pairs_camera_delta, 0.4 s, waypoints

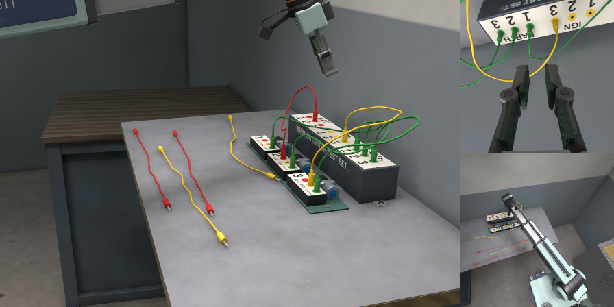R 204 -181 1105, 41 85 34, -6 -35 94, 18. Base. Camera 478, 0 -94 -35

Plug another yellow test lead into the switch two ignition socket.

position x=-80 y=+38 z=-71 rotation rx=-6.4 ry=-34.7 rz=+9.5 | base forward=+0 left=+0 turn_left=+0.0
